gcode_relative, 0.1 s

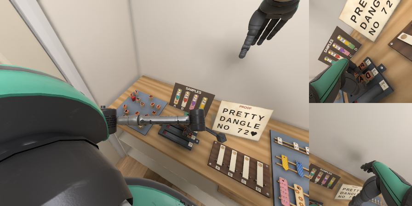R 552 52 1225, 0 0 -100, 100 0 0, 96, tips 15 -12 123, 21 106 124, 4 106 125, -13 107 122, -28 104 102. L 410 113 847, -18 21 -96, -98 -9 16, 10, tips 16 -30 124, 15 -64 125, 7 -45 63, -11 -43 55, -22 -42 51. Base. Head 37 46. Camera 83 49 1389, 52 42 -74, 60 -80 -3

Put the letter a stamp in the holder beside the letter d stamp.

T2 G91 G1 X-0.6 Y-0.7 Z-1.0 A0.0 B-1.6 C0.1 S0.0
